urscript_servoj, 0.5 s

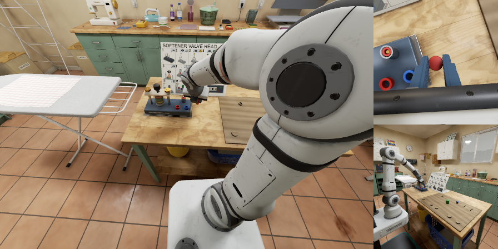R joints -17 0 125 -32 35 -120, 512 65 101, 47 -18 -86, -34 -94 1, 21. Torso joints 321. Base. Camera 0 146 527, 63 -3 -77, -5 -100 0
servoj([-0.2941, -0.0059, 2.1761, -0.5637, 0.6151, -2.0932])
rq_move(206)
set_torso([0.321])
set_base([0.000, 0.000, 0.0000])

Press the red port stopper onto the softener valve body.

servoj([-0.5314, -0.0018, 2.1442, -0.5419, 0.6468, -2.1011])
rq_move(255)
set_base([0.000, 0.000, -0.0001])
